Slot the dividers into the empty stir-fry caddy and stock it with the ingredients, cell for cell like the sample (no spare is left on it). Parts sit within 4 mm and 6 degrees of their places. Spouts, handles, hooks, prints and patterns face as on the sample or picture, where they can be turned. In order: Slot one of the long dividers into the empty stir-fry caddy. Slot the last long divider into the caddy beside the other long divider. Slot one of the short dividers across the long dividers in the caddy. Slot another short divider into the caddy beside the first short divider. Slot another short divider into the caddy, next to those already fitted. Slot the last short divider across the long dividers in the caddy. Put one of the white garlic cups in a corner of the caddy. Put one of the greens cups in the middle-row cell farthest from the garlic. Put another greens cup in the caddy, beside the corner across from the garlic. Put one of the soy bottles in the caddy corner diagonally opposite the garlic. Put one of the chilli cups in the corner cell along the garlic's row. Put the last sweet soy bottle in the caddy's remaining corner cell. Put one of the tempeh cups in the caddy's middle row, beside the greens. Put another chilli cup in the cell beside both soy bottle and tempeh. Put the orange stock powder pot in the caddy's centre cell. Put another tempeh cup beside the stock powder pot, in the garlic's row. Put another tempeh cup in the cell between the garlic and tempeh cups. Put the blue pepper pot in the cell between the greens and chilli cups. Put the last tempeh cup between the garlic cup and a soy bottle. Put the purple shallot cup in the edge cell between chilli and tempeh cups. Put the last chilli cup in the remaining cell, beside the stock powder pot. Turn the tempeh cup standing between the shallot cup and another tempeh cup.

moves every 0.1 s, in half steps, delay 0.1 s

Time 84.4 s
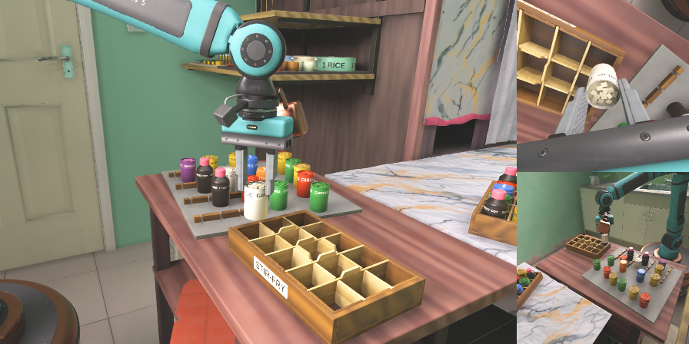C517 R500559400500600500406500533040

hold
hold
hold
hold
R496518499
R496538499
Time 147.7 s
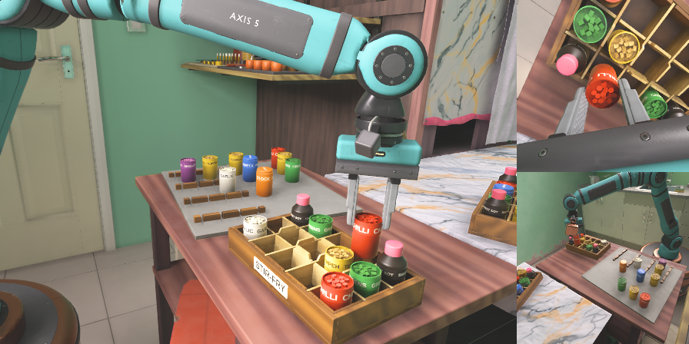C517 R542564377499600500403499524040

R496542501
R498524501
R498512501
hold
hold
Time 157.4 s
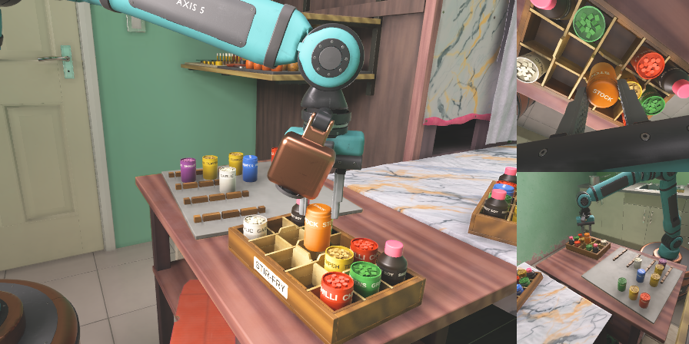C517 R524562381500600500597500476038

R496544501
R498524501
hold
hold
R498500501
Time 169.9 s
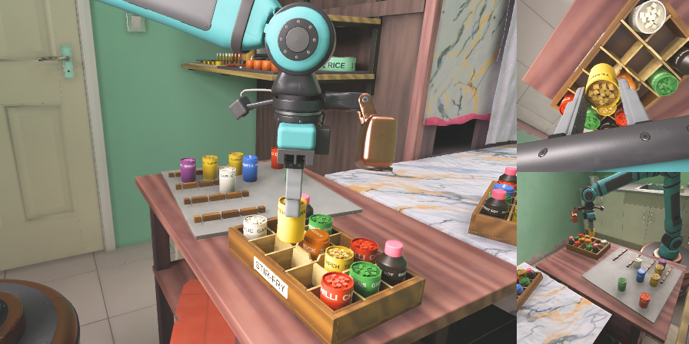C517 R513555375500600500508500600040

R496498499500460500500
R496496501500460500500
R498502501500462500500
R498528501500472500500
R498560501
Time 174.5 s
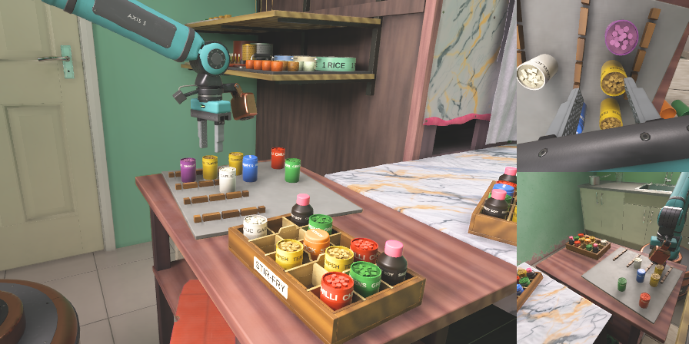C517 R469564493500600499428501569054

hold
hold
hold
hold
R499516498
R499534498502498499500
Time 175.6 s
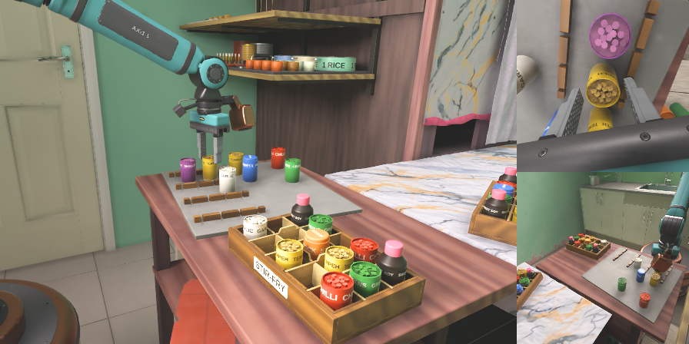C517 R468572495500600501427500568054

hold
R499498498500500500483
hold
hold
hold
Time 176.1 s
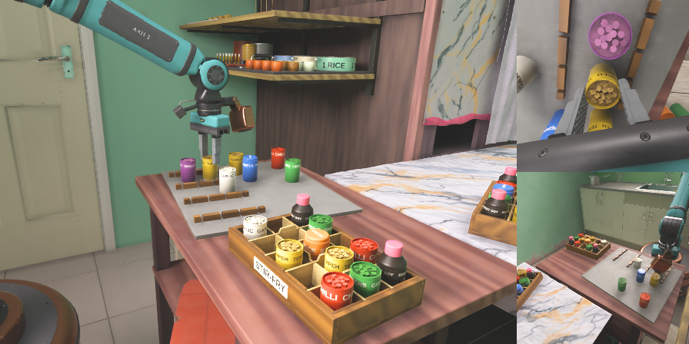C517 R468573495500600500427500568040

R497496499
R497480499500500500496
R499460498
R501426491
R507400478500498500500
R517394452500494500500
R527408422500490500500
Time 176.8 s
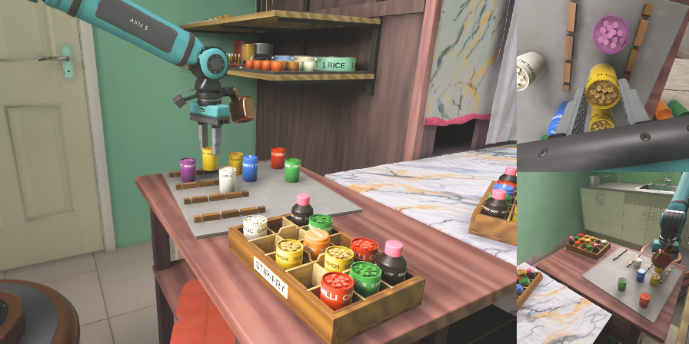C517 R468564494500600500427500568040

R535438396500486500500
R542464381500484500500
R545484371498482501500
R548494368497482499500
R548498366497480499500
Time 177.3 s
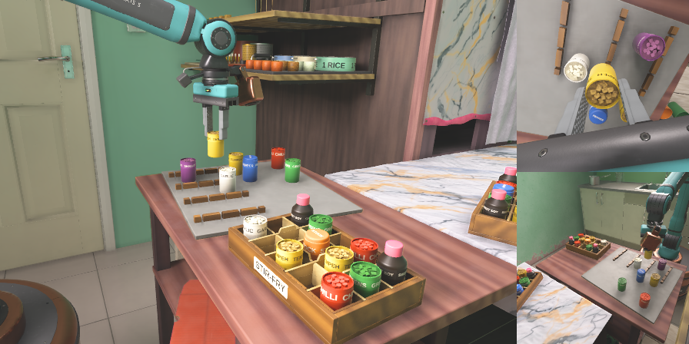C517 R475552475499600501421499561040

R546498367499480498500
R546498367499480498500
R546498367499482498500
R548498366497482499500
R548498368498482501500
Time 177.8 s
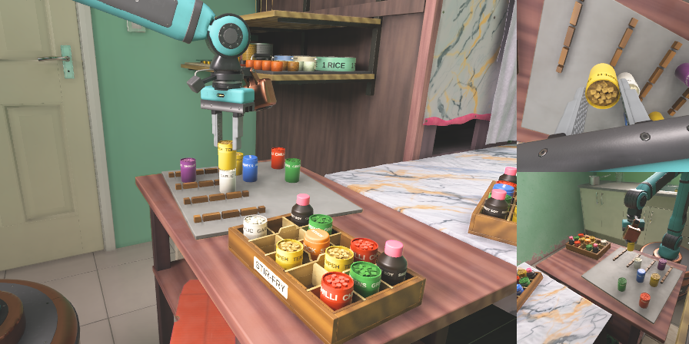C517 R484552449500600501413500550040

R546498369498482501500
R546498369498482501500
R546498369497480499500
R546498367499480498500
R546498369499480498500
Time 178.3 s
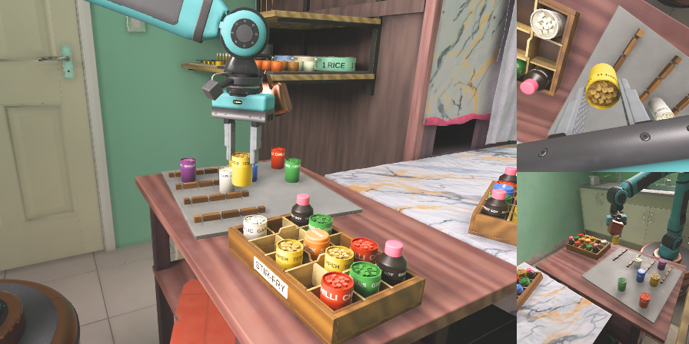C517 R494551422500600501408499539040

R546498369500482500500
R545500369498484501500
R544504374498486501500
R535514396497490499500
R526520425
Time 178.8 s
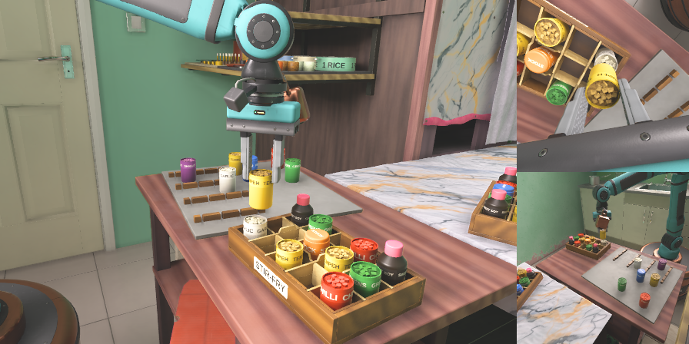C517 R503552396499600501404499527040

R513516459
hold
R501500496
hold
hold
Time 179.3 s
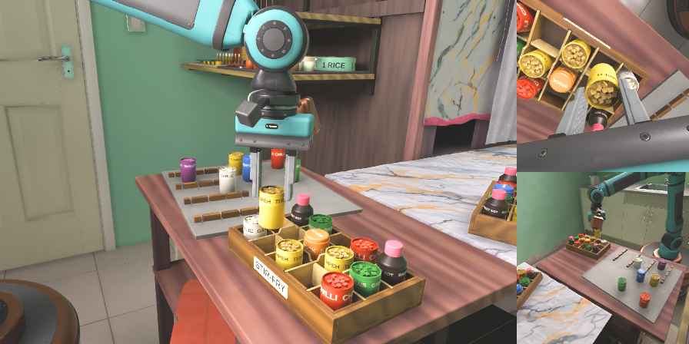C517 R506555386500600500403500524040

R498530501
R499562503500498500500
R499588503
R499590503
R498570501
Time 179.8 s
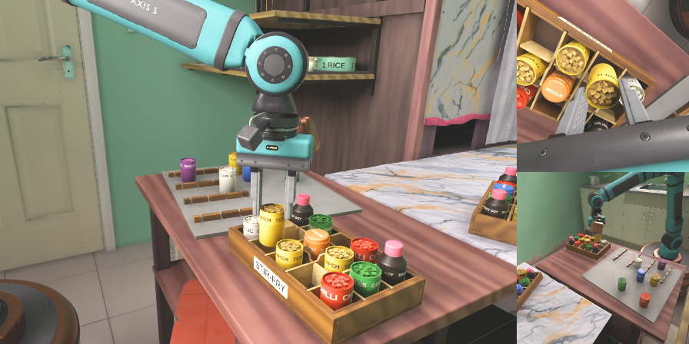C517 R507565386500600500403500524040

R498550501
R498528501
hold
hold
R498500501
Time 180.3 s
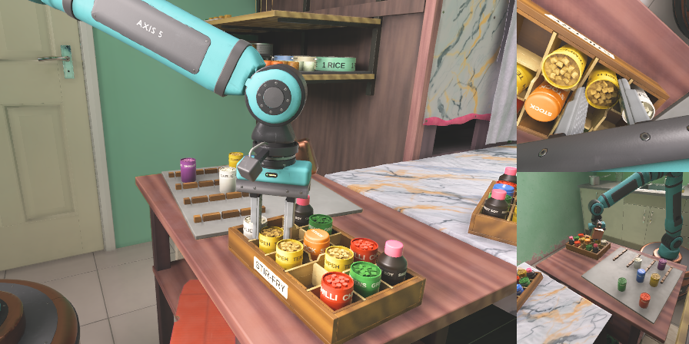C517 R507573386500600500403500523040

hold
hold
R498498501
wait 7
R498496501500500500514
hold
hold
hold
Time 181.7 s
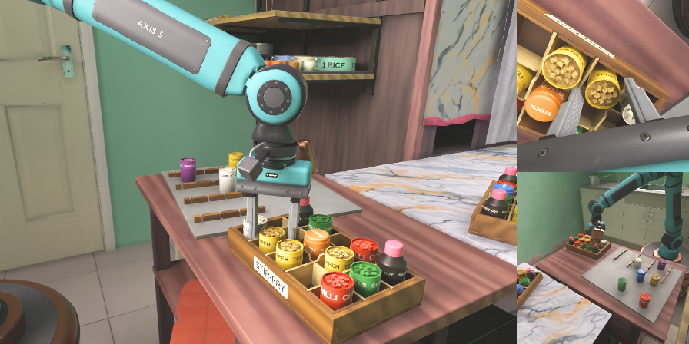C517 R507573386500600500403500523054

R498492501
R498476501
R496456508
R492434537500502500500
R489424570500506500500
R485438605500510500500
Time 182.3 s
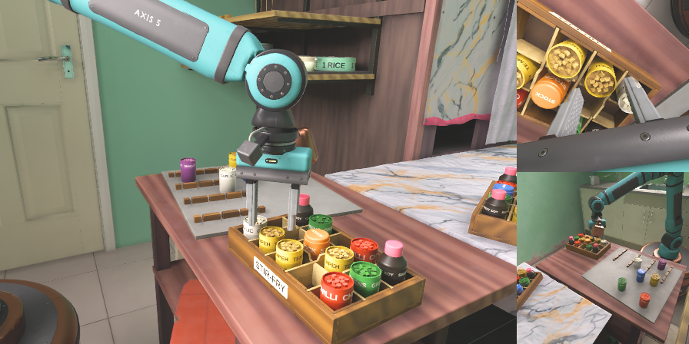C517 R506567388500600500403500524054

R484458627500514500500
R480480641500518500500
R482492645500520500500
R480496647502520499500
R480496647502520499500
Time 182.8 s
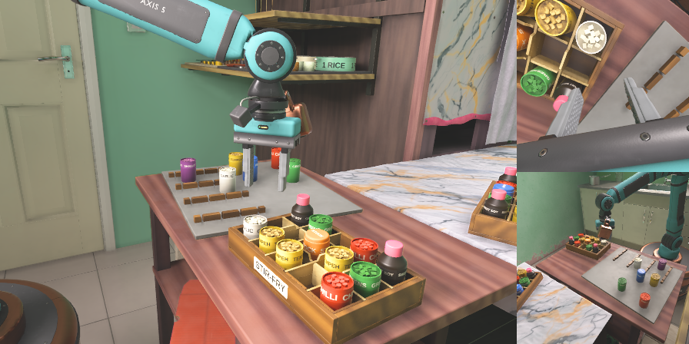C517 R504560414499600499406500534054

R480496647502518499500
R480496647502518499500
R480498647502518499500
R480498645502520499500
R480498645500520500500
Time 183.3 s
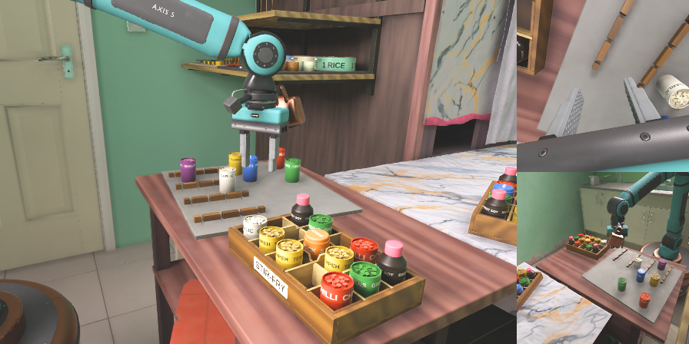C517 R501560443500600500411500546054

R480498647500520500500
R480496647500520500500
R480498647502520499500
R480500645502518499500
R481506638502516499500
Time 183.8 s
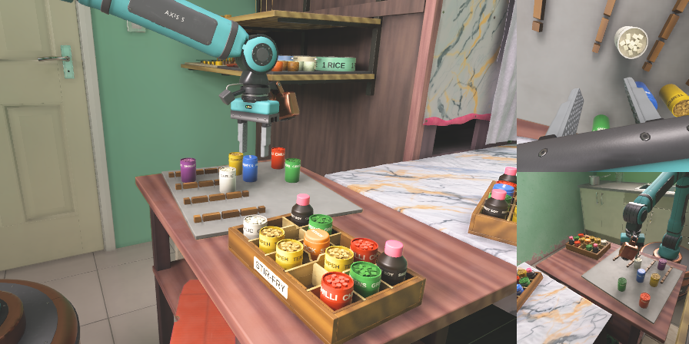C517 R498560473500600499419500558054

R485512614
R488520581
R493516545
R497508520
hold
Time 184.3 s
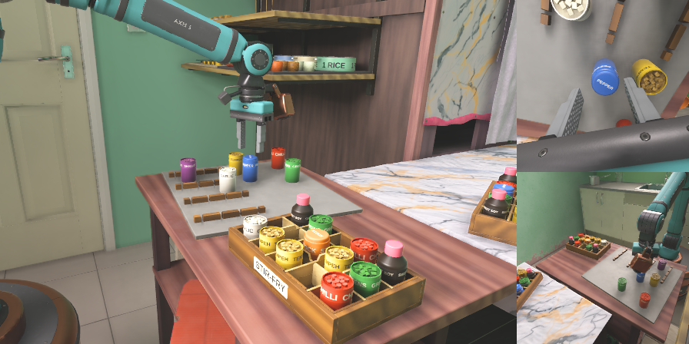C517 R496563492500600500422500563054

hold
R499502498
R499518498
R498536501500502500500
R498542501
R498536501
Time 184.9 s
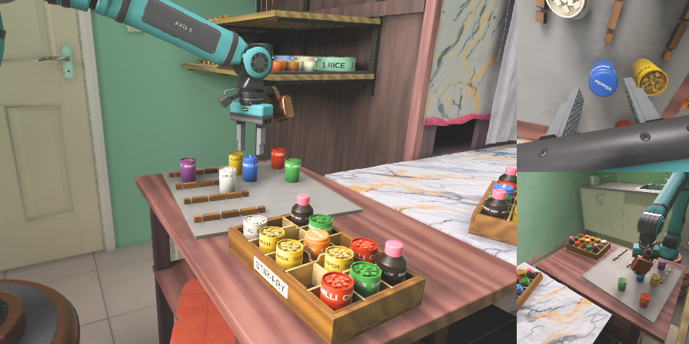C517 R496566492500600500422500563054

R497522499
R497512499500500500482
hold
hold
R500502500500500500496
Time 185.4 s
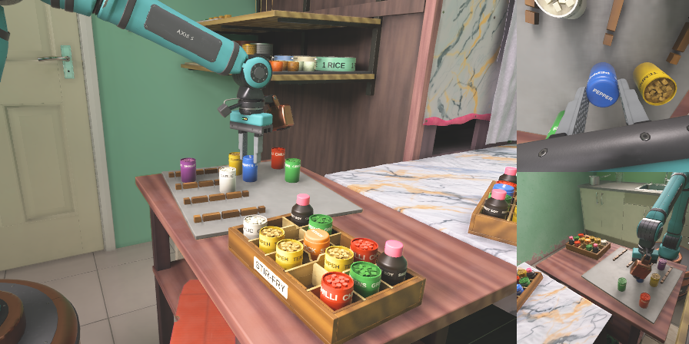C517 R496571492500600500423500563038

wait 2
R499498498
R499482498
R499458498
R501418496500504500500
R502388487500514500500
R511378466500534500500
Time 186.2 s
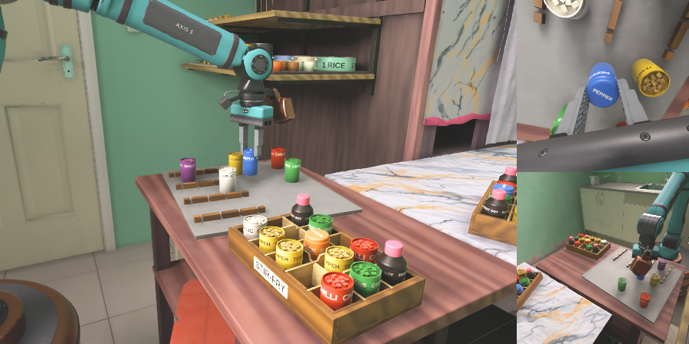C517 R496564492500600500423500564038

R520388444500556500500
R531422419500572500500
R539458401500582500500
R543482389500586500500
R544494385498588501500
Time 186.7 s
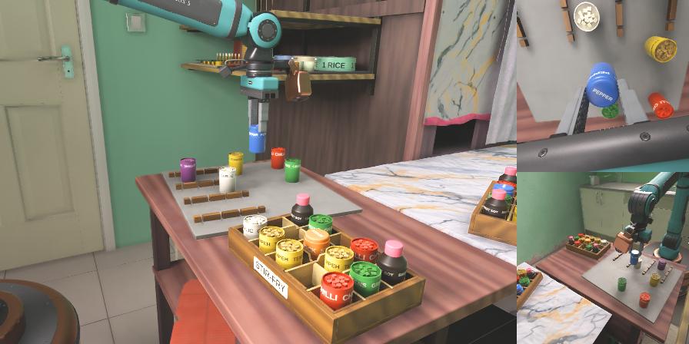C517 R501547479500600501456499590038

R543496383497588499500
R543498383497588499500
R545498382497586499500
R546498384498586501500
R546498384498586501500
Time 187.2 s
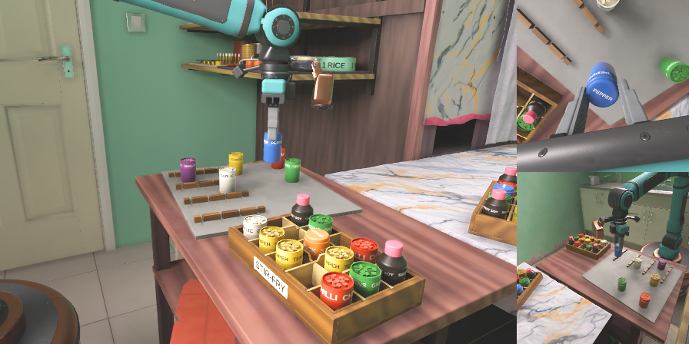C517 R510547455500600501516499599038

R544498385500588500500
R544498385499588498500
R544496385497588499500
R546496384497588499500
R546498384498588501500
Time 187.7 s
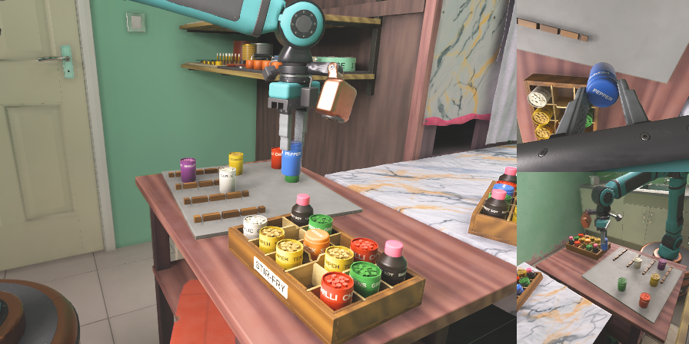C517 R519546432500600501570500571038

R544498385498588501500
R544496385500586500500
R542498385498586501500
R544498385500586500500
R545504382498582501500
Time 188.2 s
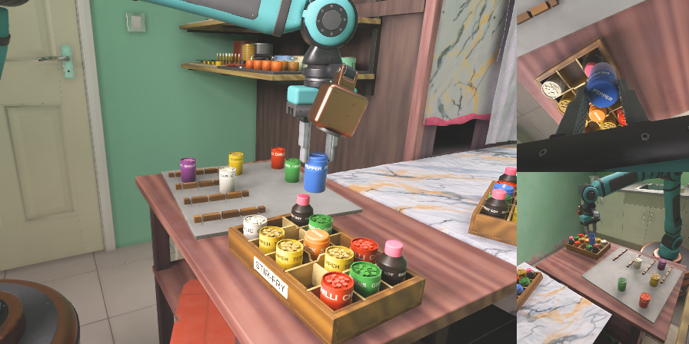C517 R528547408500600501598500518038

R546512384498574501500
R537528406497554499500
R522540437499534498500
R510532469
hold
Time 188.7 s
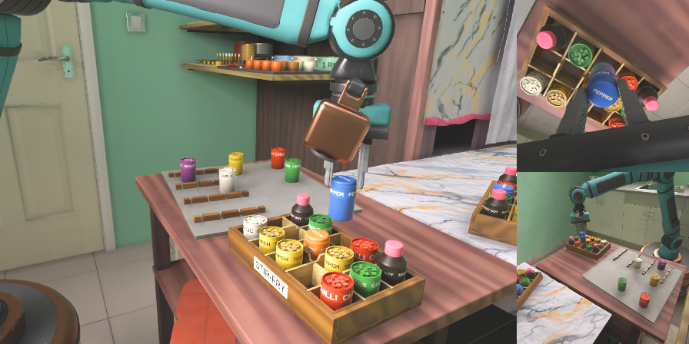C517 R535552389500600500597500477038

hold
hold
R497498499
hold
R497514499
R496544499500502500500
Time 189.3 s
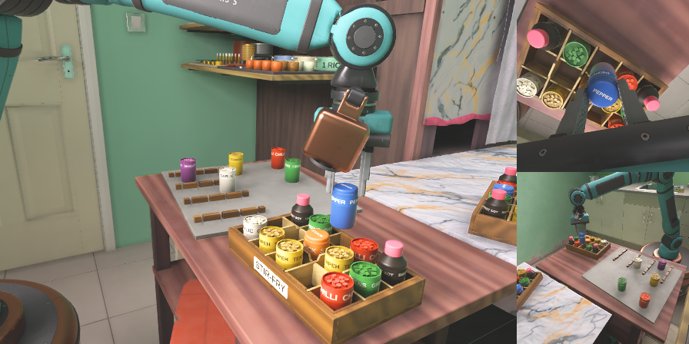C517 R536553388500600500597500476038

R496572499
R496588501
R498578501
R498558501
R498536501
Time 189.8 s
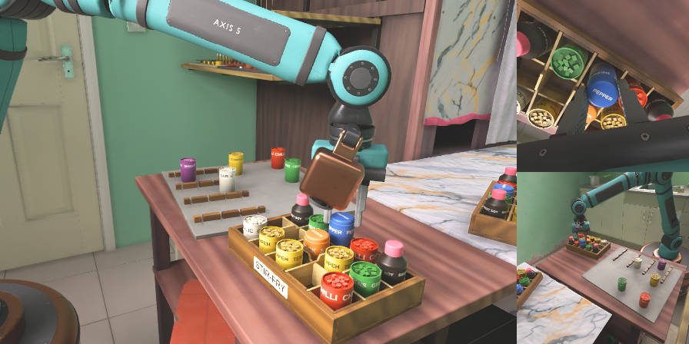C517 R536568388500600500597500475038

R498518501
hold
hold
hold
R498500501500500500516
hold
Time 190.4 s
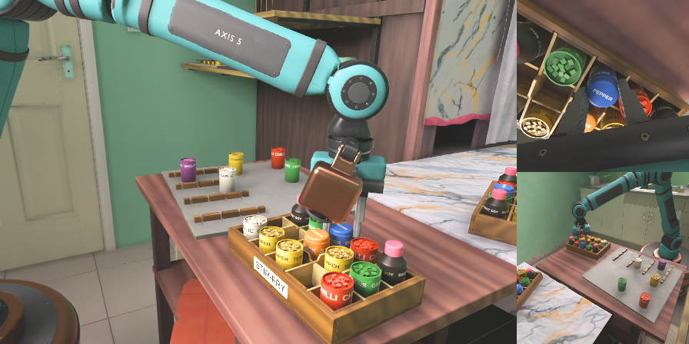C517 R536571388500600500597500475038

hold
hold
R496486501
R496466501
R490444519
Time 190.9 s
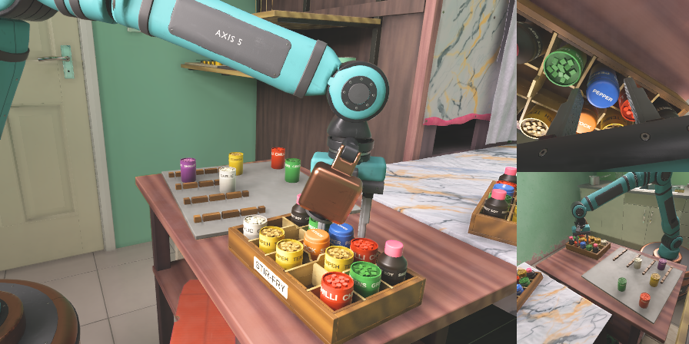C517 R536571388500600500597500475054

R476430547
R463436581500498500500
R450456609
R443478625500496500500
R438492630
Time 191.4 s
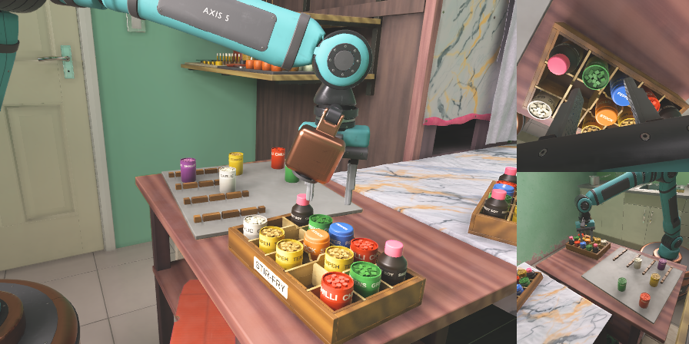C517 R530561401500600500597500475054

R439496632500496500500
R439496632
R440496634501496502500
R438496635
R437498633501496502500
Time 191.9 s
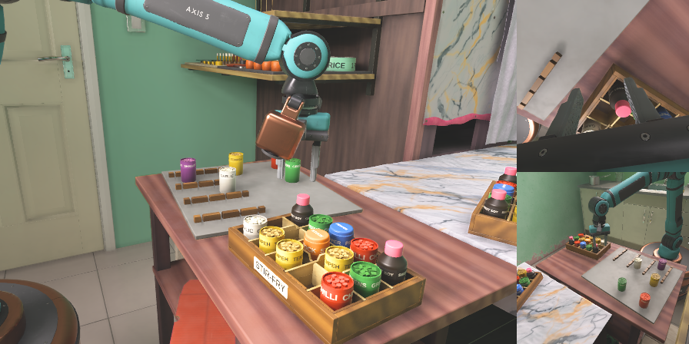C517 R519560427500600500597500478054

R437496633502496499500
R437498633
R439498632502496499500
R439498632
R440496634500496500500
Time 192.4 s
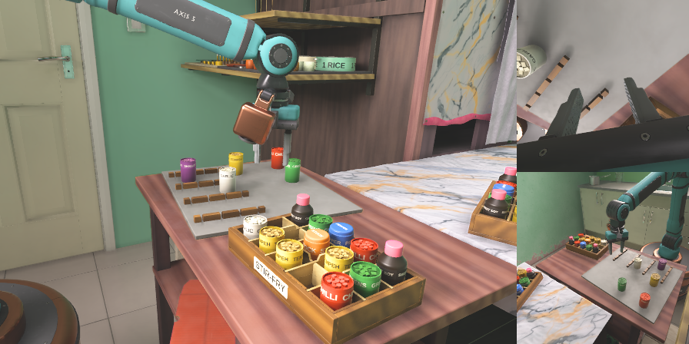C517 R507560454500600500598500480054

R440496634
R438498635501496502500
R437498633503496501500
R439498632503496501500
R439498632502496499500
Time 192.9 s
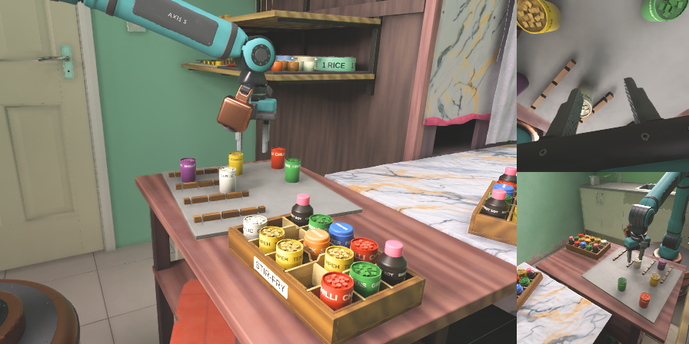C517 R496560481500600500598500482054

R441502632
R447514614
R460528584
R474530552
R487522524
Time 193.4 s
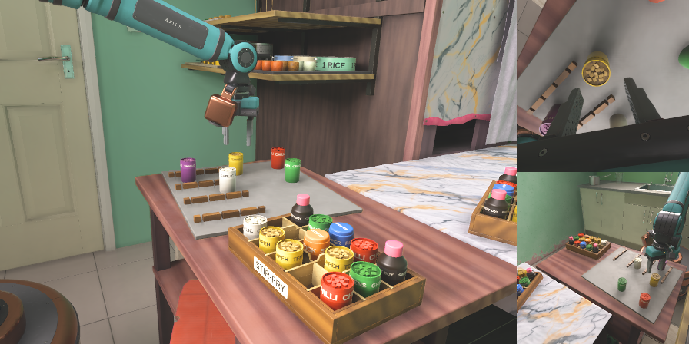C517 R486563504500600500599500484054

hold
hold
hold
hold
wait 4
R501516497500498500500
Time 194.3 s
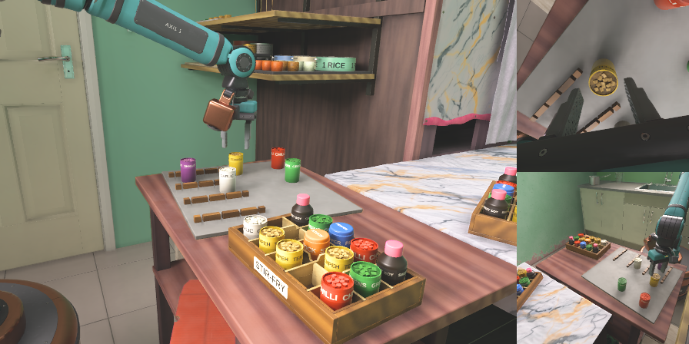C517 R485565506500600500599500484054

R501534497
R501542497
R499536498
R499522498
R499512498500500500483
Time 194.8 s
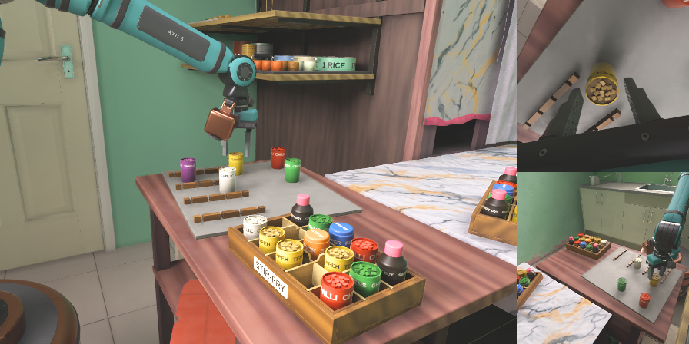C517 R485572506500600500599500485054

hold
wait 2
R498496501
R497480499500500500496
R499456498500498500500
R500420489500494500500
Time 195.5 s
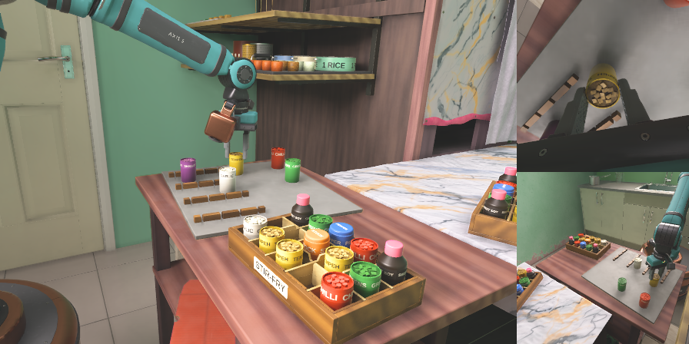C517 R485572506500600500599500485040

R505392477500484500500
R510386456500462500500
R516398437500440500500
R519424421500422500500
R521446412500414500500
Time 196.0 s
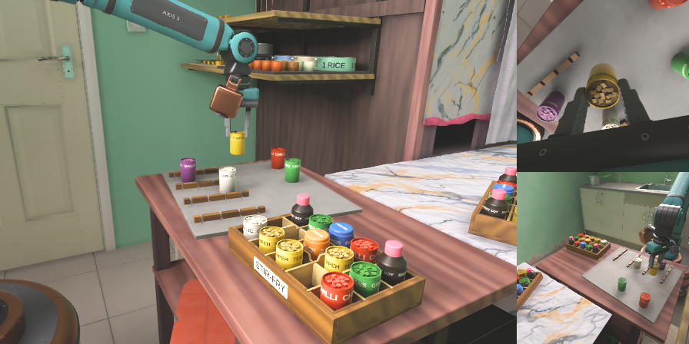C517 R487554500500600500600500502040

R522466407500412500500
R524480402500412500500
R524488402499412498500
R524494400499412498500
R524496400499412498500
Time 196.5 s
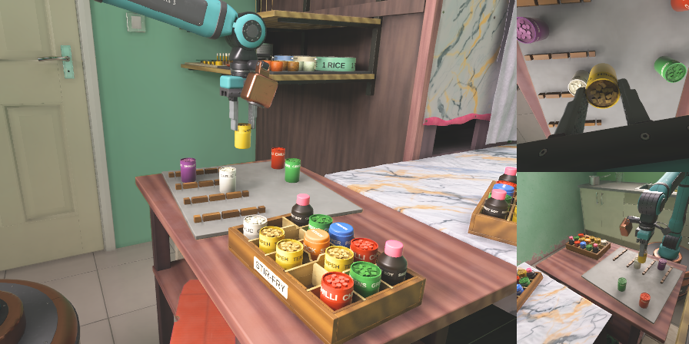C517 R491547482499600500581501558040

R524498400500410500500
R524498402500410500500
R524498402500410500500
R524496402499412498500
R526496401499412498500
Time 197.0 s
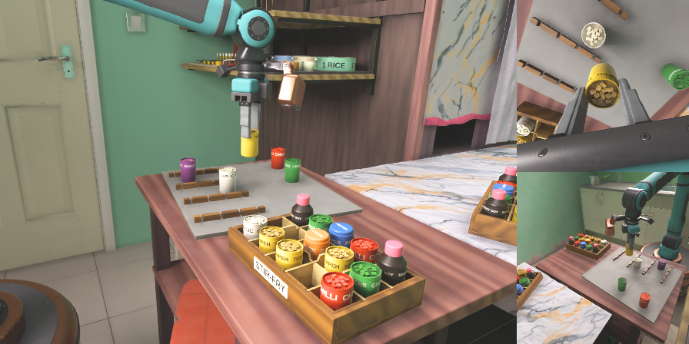C517 R496547462499600500532500595040

R524496402500410500500
R524498402500410500500
R524498402500410500500
R524498400500410500500
R524496400500410500500
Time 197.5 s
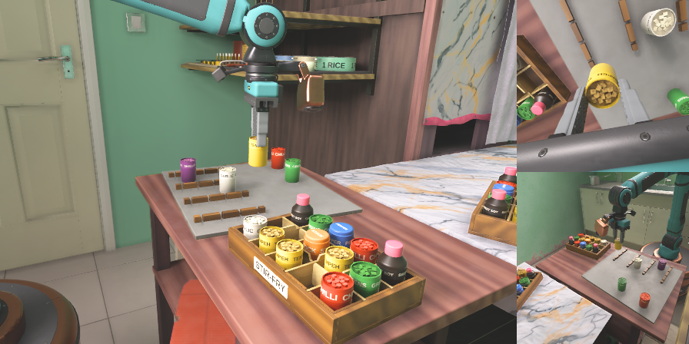C517 R501547442499600500471500596040

R524498402500412500500
R524498402500412500500
R524498402499412498500
R526500395499412498500
R527502391499418498500
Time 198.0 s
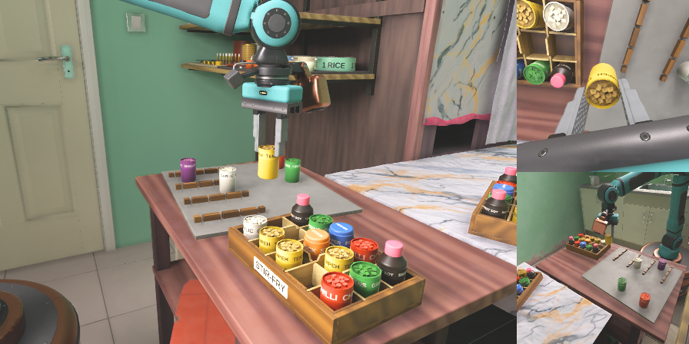C517 R506547422499600500421499561040

R523510403500438500500
R517518424500460500500
R509518454
hold
hold
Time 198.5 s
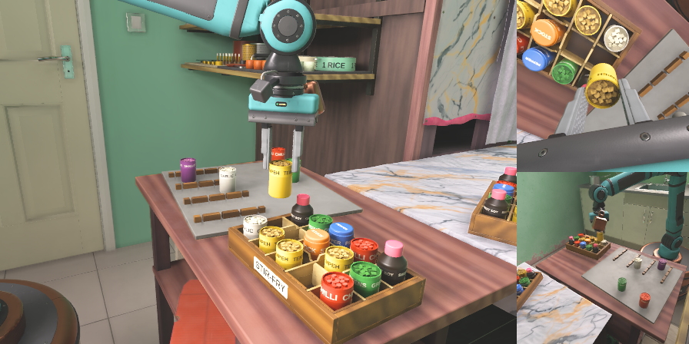C517 R511550405500600501403500525040

hold
R498496501
hold
hold
hold
R497496503
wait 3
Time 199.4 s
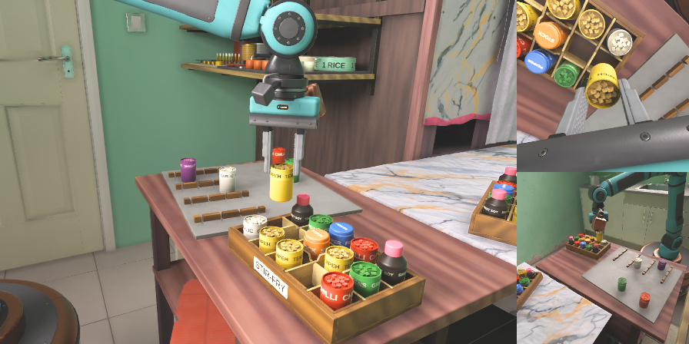C517 R511550404500600500403500524040

hold
R496520501500498500500
R496544501
R496572501
R498586501
R496588501
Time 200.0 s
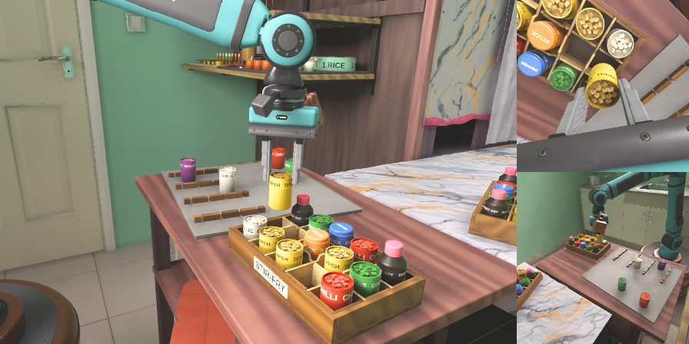C517 R511556404500600500403500524040

R498582501
R498564501
R498542501499498498500
R496524501
R498510501
